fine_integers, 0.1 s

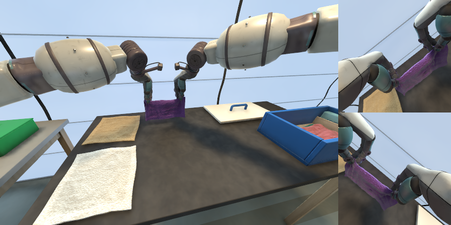R 875 -206 166, 0 -1 -100, 99 16 0, 0, tips 22 52 151, 29 70 154, 6 66 152. L 874 -20 166, 0 0 -100, -99 15 0, 0, tips 22 -50 152, 30 -71 154, 6 -68 152. Base. Head -11 29. Camera 276 -18 405, 86 -17 -48, -20 -98 0
87516,-20618,16648,20307,23900,-163,0,2191,5191,15127,2944,7038,15438,622,6556,15198,87361,-2021,16585,20431,-23825,25,0,2248,-4978,15155,3003,-7085,15434,641,-6797,15250,0,0,0,-2001,4993

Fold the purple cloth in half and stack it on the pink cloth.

87526,-20635,16652,20308,23897,-170,0,2501,7809,13921,2887,5004,14609,618,6078,14948,87362,-2013,16575,20427,-23827,18,0,2528,-7706,13931,2903,-5030,14591,670,-6165,14955,0,-16,-1,-2013,4993
